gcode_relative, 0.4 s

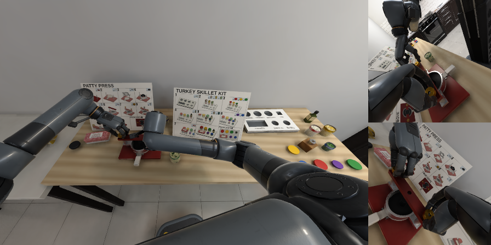R 537 34 129, 0 1 -100, 99 13 0, 22, tips 16 28 123, 25 66 124, 6 66 124, -14 43 56. L 579 199 129, 0 -1 -100, 38 93 -1, 21, tips 18 -28 123, 25 -65 124, 6 -66 124, -14 -43 56. Base. Camera 125 -21 645, 65 -18 -74, -27 -96 0

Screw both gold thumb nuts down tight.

T1 G91 G1 X0.4 Y-0.6 Z-0.2 A0.0 B0.1 C-13.8 S7.1
T1 M100 (thumb) 1.2 1.1 -0.1
T1 M100 (index) 0.0 -1.3 0.1
T2 G91 G1 X-0.1 Y0.5 Z-0.1 A-0.2 B-0.2 C-14.0 S6.0
T2 M100 (middle) 0.0 1.3 -0.8
